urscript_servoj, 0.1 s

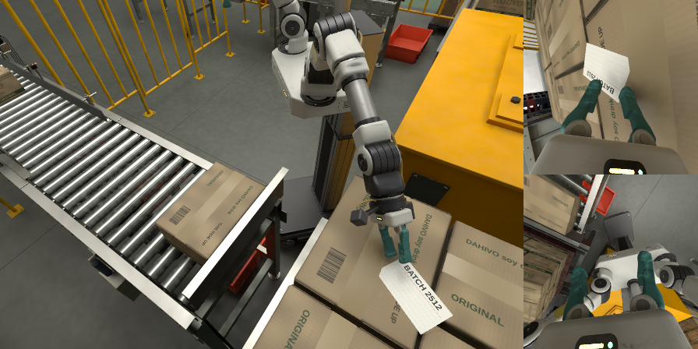R joints 19 23 86 65 155 -111 -122, 338 52 1524, 0 0 -100, 0 -100 0, 72. L joints 70 38 -19 80 11 15 99, 109 808 1282, -3 75 -66, 13 -65 -75, 26. Torso joints 878. Camera 397 994 1836, -9 -63 -77, -98 19 -5
servoj([0.3255, 0.4062, 1.5024, 1.1386, 2.7073, -1.9401, -2.1352]) # right
rq_move(0) # right
servoj([1.2239, 0.6681, -0.3388, 1.4006, 0.1852, 0.2589, 1.7338]) # left
rq_move(163) # left
set_torso([0.878])

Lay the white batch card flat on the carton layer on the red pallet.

servoj([0.3323, 0.4046, 1.5056, 1.1394, 2.7092, -1.9402, -2.1382]) # right
servoj([1.1497, 0.5327, -0.3747, 1.5473, 0.0816, 0.2538, 1.8332]) # left
rq_move(43) # left
